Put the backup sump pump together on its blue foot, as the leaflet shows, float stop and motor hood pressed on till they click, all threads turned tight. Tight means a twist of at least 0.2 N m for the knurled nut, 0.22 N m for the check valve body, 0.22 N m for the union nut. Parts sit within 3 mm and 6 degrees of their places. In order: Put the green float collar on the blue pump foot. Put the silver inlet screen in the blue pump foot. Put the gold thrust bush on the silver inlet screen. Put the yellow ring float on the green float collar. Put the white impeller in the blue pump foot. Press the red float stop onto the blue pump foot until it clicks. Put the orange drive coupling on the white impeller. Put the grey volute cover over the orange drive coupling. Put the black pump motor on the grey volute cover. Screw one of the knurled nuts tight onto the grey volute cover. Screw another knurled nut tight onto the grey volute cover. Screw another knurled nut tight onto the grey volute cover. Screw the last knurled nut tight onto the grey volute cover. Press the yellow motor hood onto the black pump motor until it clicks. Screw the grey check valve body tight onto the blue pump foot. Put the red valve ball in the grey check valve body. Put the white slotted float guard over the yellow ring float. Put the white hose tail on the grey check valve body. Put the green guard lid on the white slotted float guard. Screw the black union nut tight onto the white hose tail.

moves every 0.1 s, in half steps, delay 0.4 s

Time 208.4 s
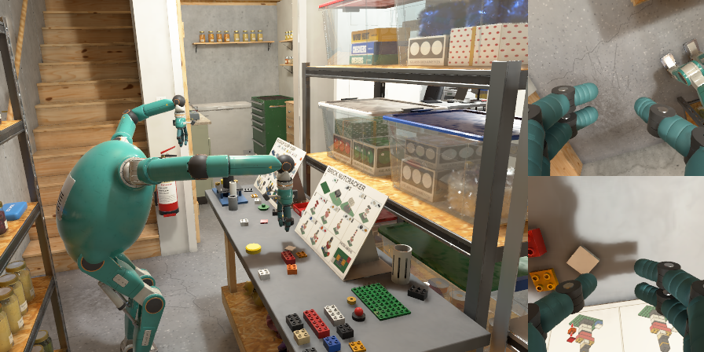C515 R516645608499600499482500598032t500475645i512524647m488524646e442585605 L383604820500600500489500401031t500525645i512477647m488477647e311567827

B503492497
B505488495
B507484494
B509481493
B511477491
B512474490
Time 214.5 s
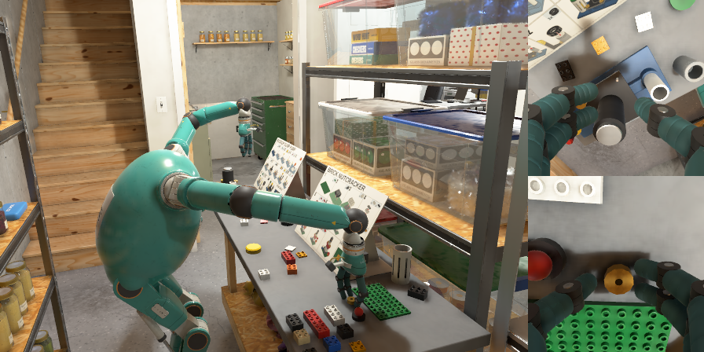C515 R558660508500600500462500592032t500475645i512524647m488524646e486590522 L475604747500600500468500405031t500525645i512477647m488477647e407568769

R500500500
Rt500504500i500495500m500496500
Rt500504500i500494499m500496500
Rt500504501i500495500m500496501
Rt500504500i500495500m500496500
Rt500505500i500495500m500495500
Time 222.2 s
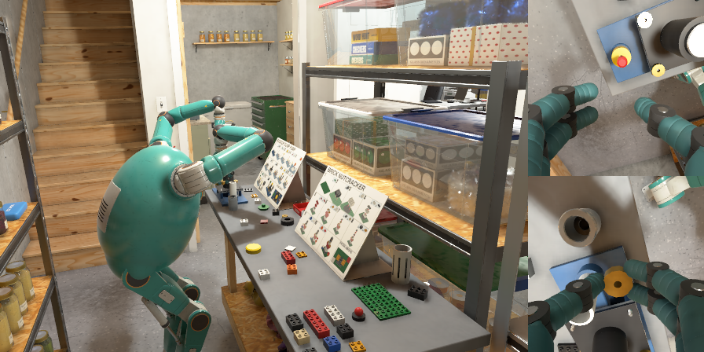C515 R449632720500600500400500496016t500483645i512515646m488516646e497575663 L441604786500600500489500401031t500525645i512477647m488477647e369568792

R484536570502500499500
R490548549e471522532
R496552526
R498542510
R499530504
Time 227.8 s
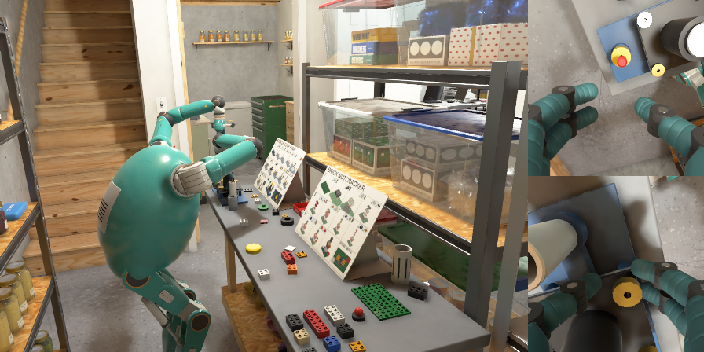C515 R446646741500600500400500495028t500479645i512521646m488528648e486585678 L441604785500600500489500401031t500525645i512477647m488477647e369568792

R475500477i500496499m500501500e506490493
R493500463i500499500m500501501e524488479
R499502454i500501500
R506502460t500506499
R526500480t500507499
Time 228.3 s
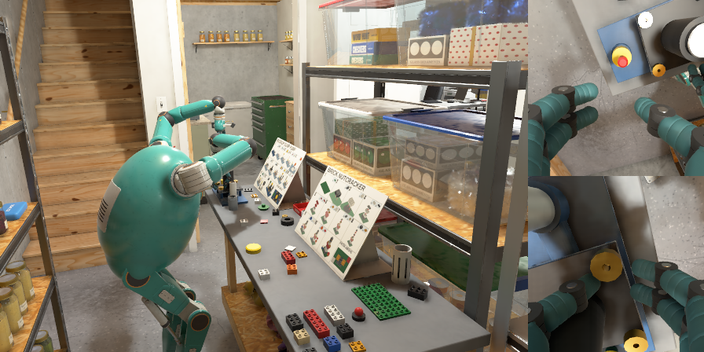C515 R441646746501600500400501496026t500477645i512521647m488520646e479586683 L441604786500600500489500401031t500525645i512477647m488477647e369568793

R536500503t500503500
R525500525
R511500540t500499500m500497499
R503500544m500492498
R492500539m500492498
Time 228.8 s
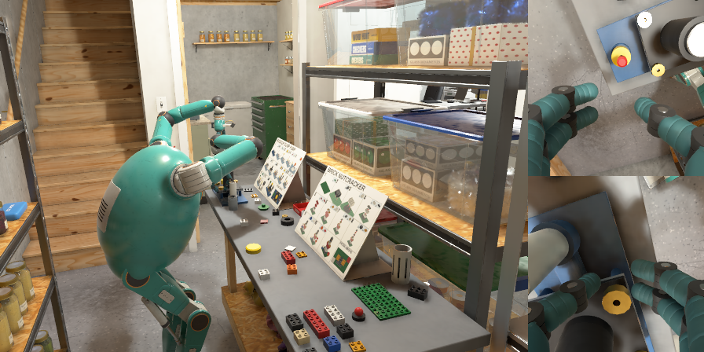C515 R444646738501600501400501496026t500479645i512521646m488522647e486584677 L441604786500600500489500401031t500525645i512477647m488477647e369568792

R476502523i500494499m500497499
R467502500i500493499m500499500
R477500478m500501500e506488493
R493498463i500499500
R499500454
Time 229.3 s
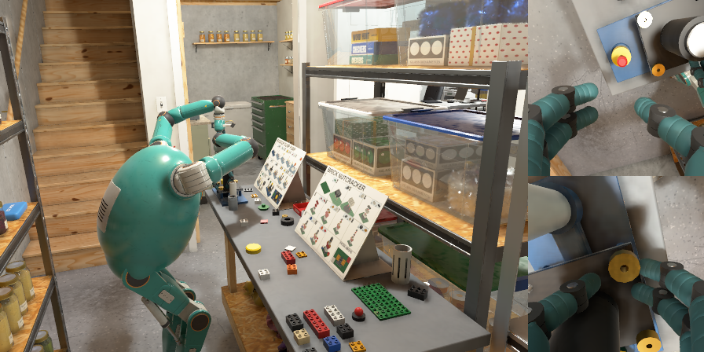C515 R444646747500600500400500496027t500478645i512525647m488520646e481586681 L441604786500600500489500401031t500525645i512477647m488477647e369568792

R504500460t500505499i500501500
R524500479t500506499
R536500503
R525500525t500501500
R511500540t500499500
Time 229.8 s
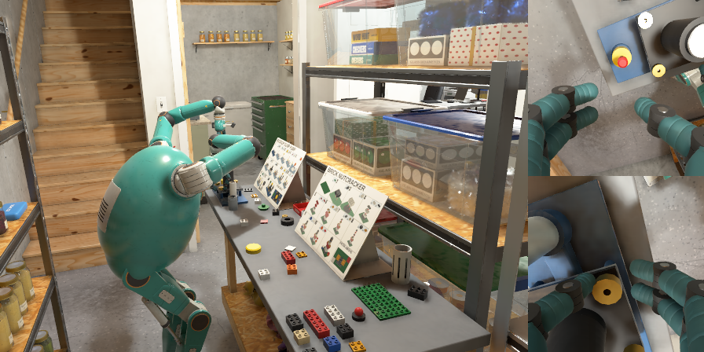C515 R441646740501600501400501496029t500474646i512520647m488521646e483584680 L441604786500600500489500401031t500525645i512477647m488477647e369568793

R503502544m500492499
R494500540m500492499
R476500523i500494499m500497500
R465500499i500492498
R475500477i500497499m500501500e506490493
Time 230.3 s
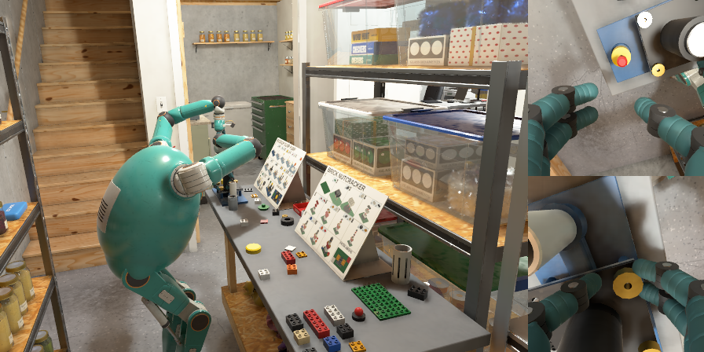C515 R446646743500600500400500495029t500478645i512525647m488525647e484585679 L440604786500600500489500401031t500525645i512477647m488477647e369568792

R493500463e524488479
R499502454
R506502460t500506499
R526500480t500507499
R536498503t500503499
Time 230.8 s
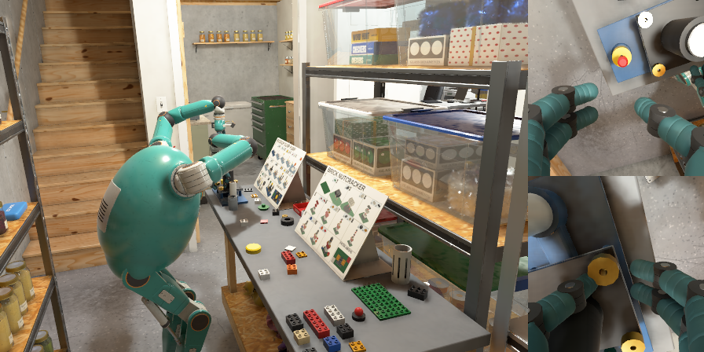C515 R441646745501600501400501496029t500474646i512520646m488520647e480585682 L441604786500600500489500401031t500525645i512477647m488477647e369568793

R523500524
R511500540t500499500
R503500544m500493498
R494500540i500499500m500492498
R476500523m500496499
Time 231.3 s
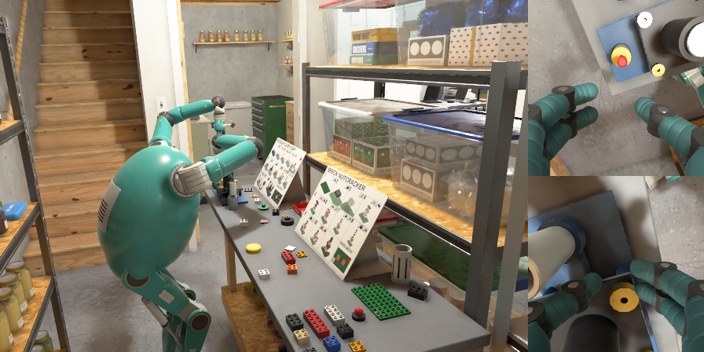C515 R445646739500600501400500495027t500479645i512520646m488526648e487585677 L441604786500600500489500401031t500525645i512477647m488477647e369568792

R467500500i500493499m500499500e485492509
R477500478m500501500e506488493
R493500463i500499500m500501501
R499500454
R504500460t500505499i500501500
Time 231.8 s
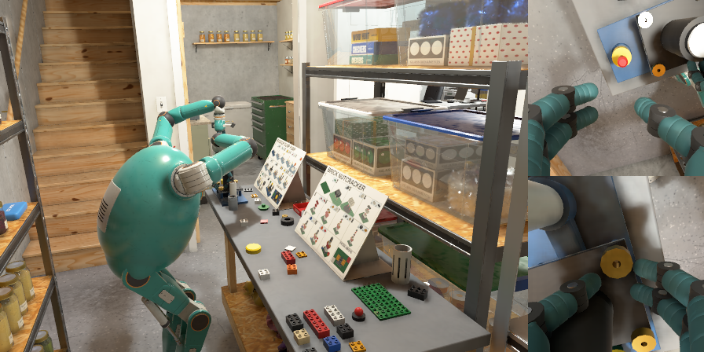C515 R442646747500600500400500496026t500478645i512522647m488520646e480586682 L441604786500600500489500401031t500525645i512477647m488477647e369568793

R524500479t500506499
R536500503
R525502525t500501500
R511500540t500499500m500497499
R503500544m500492498
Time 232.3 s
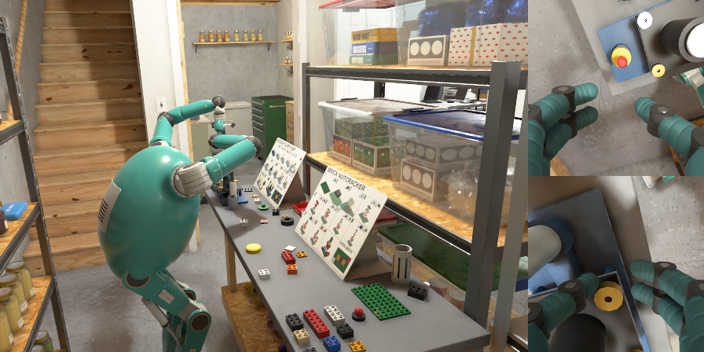C515 R442646739501600501400501496026t500477646i512520647m488521647e485584678 L441604785500600500489500401031t500525645i512477647m488477647e369568793

R494500540m500492498
R476500523i500494499m500497499
R466500506i500492498e481494512
R476500498i500496499m500501500e491492504
R492500500i500499500
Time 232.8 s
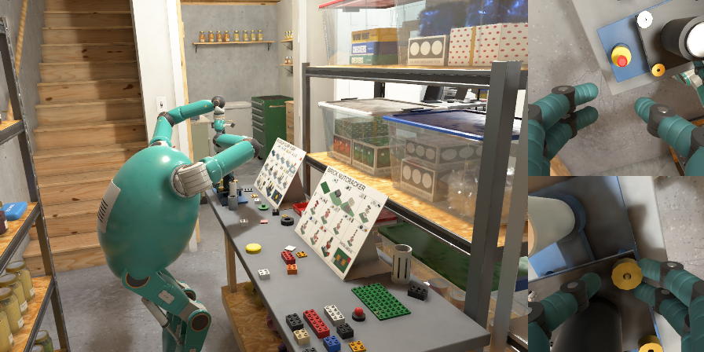C515 R445646746500600500400500495029t500478646i512527648m488522647e483586680 L440604786500600500489500401031t500525645i512477647m488477647e369568792

hold
hold
R501500482i500501500
R499500465
R501502457
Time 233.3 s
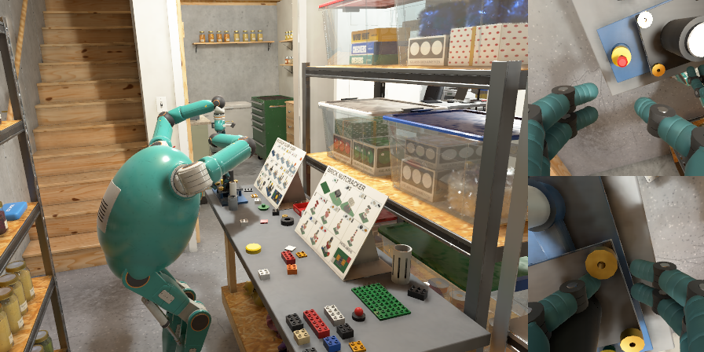C515 R440646747501600500400501496025t500478646i512520646m488521646e478585683 L441604786500600500489500401031t500525645i512477647m488477647e369568793

R501502455t500505499
R518500471
R536500497t500505499
R530500520t500501500
R514500534
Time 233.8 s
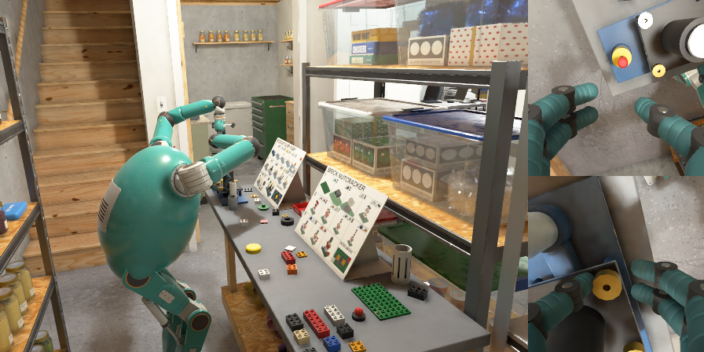C515 R441647741501600501400501496030t500473646i512521647m488521646e483585680 L441604786500600500489500401031t500525645i512477647m488477647e369568793

R504500542t500499500m500493499
R497500543m500491499e467496525
R481500528i500495499
R465500508i500493499m500499500
R471500484i500495499m500501500
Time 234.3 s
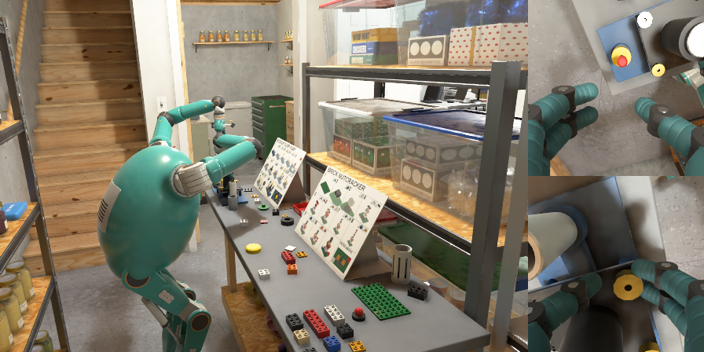C515 R446646743500600500400500495029t500479646i512523647m488527647e485586678 L441604786500600500489500401031t500525645i512477647m488477647e369568792

R488500466i500499500
R499500456
R503500455t500505499
R519500474t500507499
R536500495
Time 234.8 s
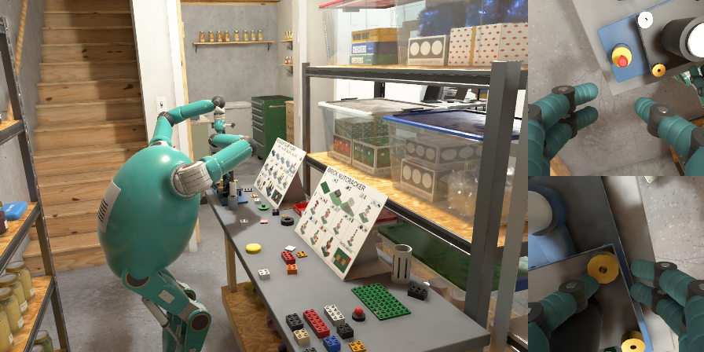C515 R441646745501600501400501496028t500475646i512520646m488520647e480585682 L441604786500600500489500401031t500525645i512477647m488477647e369568793

R529502518t500501500
R514500534t500499500
R505500545m500493499
R497500543m500492498e466498527
R482500531502502499500e470492521
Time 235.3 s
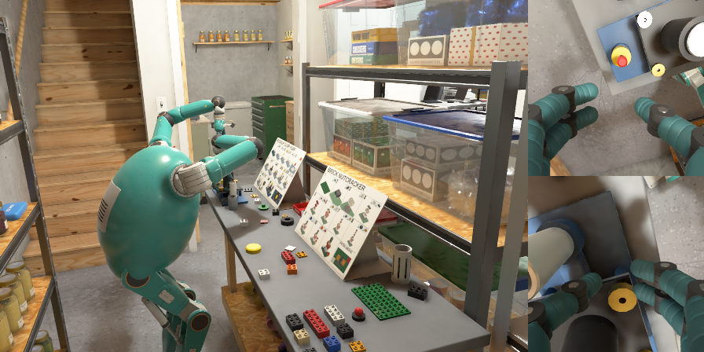C515 R445646739500600501400500495026t500479645i512521647m488525647e487585677 L441604786500600500489500401031t500525645i512477647m488477647e369568792

R467502508i500493499m500499500
R471500482i500495499m500501500
R486500466i500499500
R499500456
R503502455t500505499
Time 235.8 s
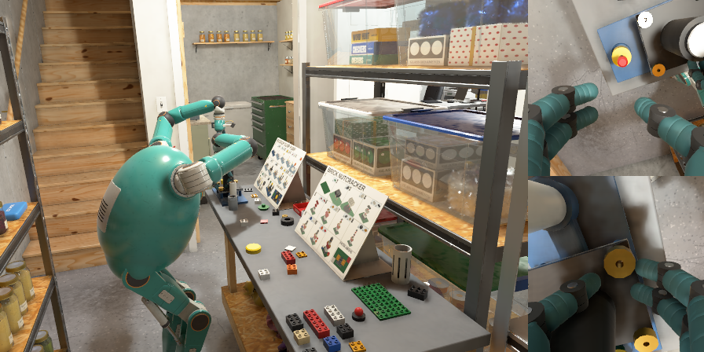C515 R443646747500600500400500496026t500478646i512523647m488520646e480585682 L441604786500600500489500401031t500525645i512477647m488477647e369568792

R519500474t500507499
R536500497
R529500518t500501500
R514500534t500499500m500498500
R505500545m500493499
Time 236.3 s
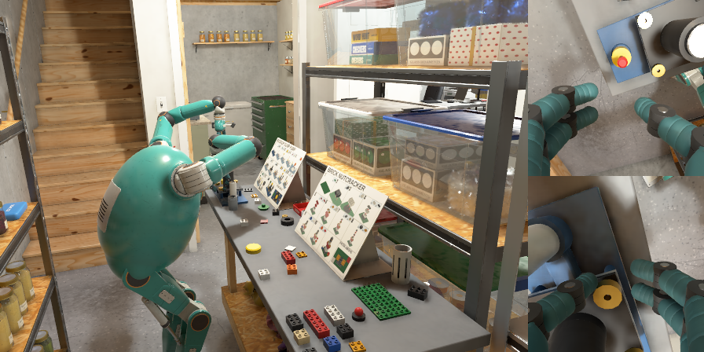C515 R442646739501600501400501496027t500477646i512521647m488521646e485584679 L441604786500600500489500401031t500525645i512477647m488477647e369568793

R497500543m500491499
R481500528i500495499m500495500
R467502508i500493498m500499500e478492515
R473500483m500501500
R488500466i500499500
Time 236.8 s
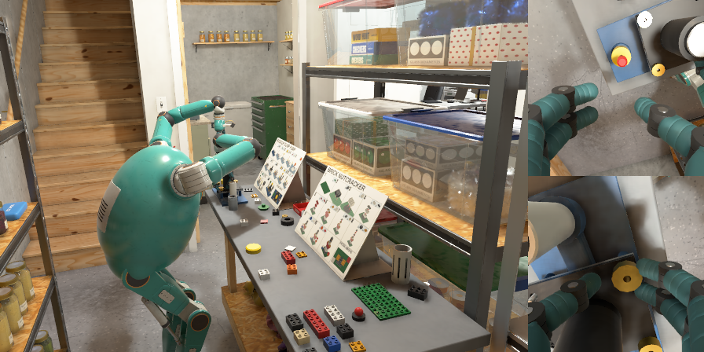C515 R445646745500600500400500496029t500478646i512527648m488522647e484586680 L440604785500600500489500401031t500525645i512477647m488477647e369568792

R499500456
R501502455
R517500473t500506498
R536500497
R531500518t500501500
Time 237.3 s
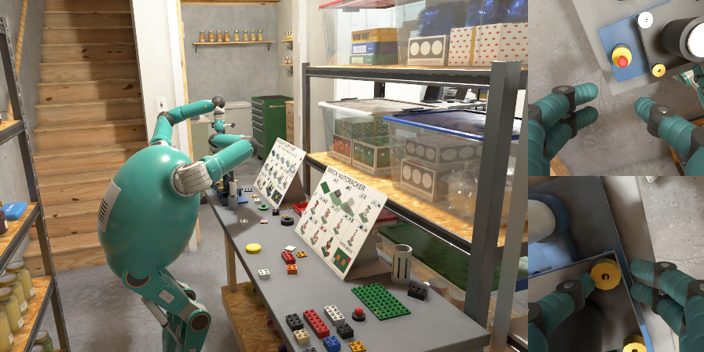C515 R441646743501600501400501496030t500473647i512520647m488520647e481585681 L441604786500600500489500401031t500525645i512477647m488477647e369568793

R514500534
R505500545
R497500543m500491498
R481500528m500495499e469494523
R467500508i500493498m500499500
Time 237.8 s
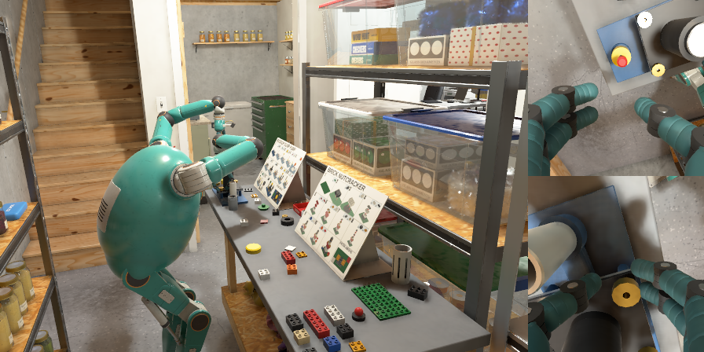C515 R446646741500600501400500496029t500478645i512521647m488528648e486585677 L441604785500600500489500401031t500525645i512477647m488477647e369568792

R473500483
R488500466i500499499
R499502456m500501500
R501502455i500501500
R517500473t500506498
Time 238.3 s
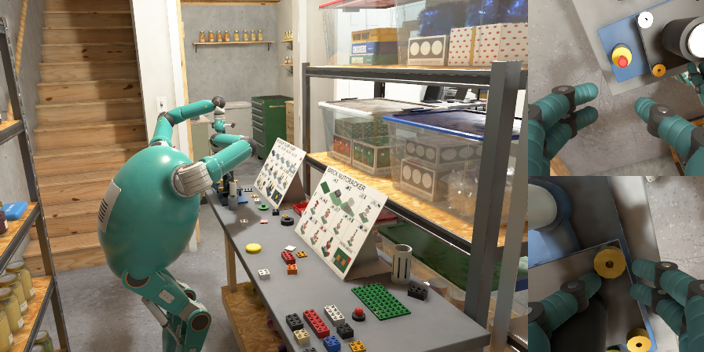C515 R441646747501600501400501496025t500478646i512521647m488520646e479585683 L441604786500600500489500401031t500525645i512477647m488477647e369568793

R536500497
R531500518t500501500
R514500534
R505500545m500493499
R497500543t500499500m500491498
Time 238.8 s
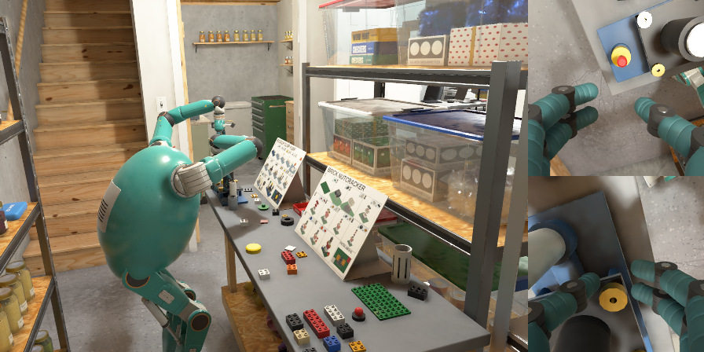C515 R444646738501600501400501496025t500478645i512521646m488521647e486585677 L441604785500600500489500401031t500525645i512477647m488477647e369568792

R481500528e470494521
R465500508i500492499m500499500
R471500484i500495499
R488502466i500499500
R501500457t500501500m500501500
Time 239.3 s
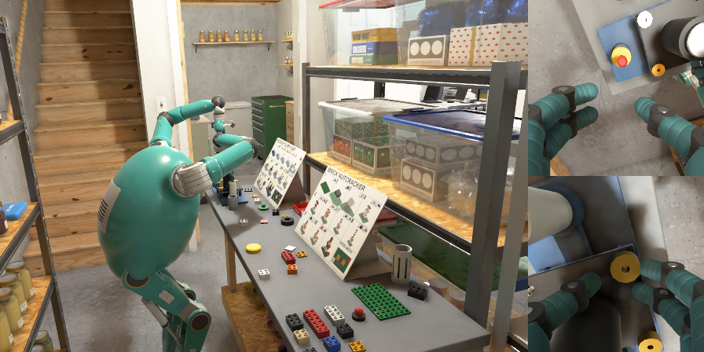C515 R445646747500600500400500496028t500478646i512526647m488521646e482586681 L441604786500600500489500401031t500525645i512477647m488477647e369568792

R503500455t500505499
R517500473t500507499
R536500495
R531500518t500501500
R514500534t500499500
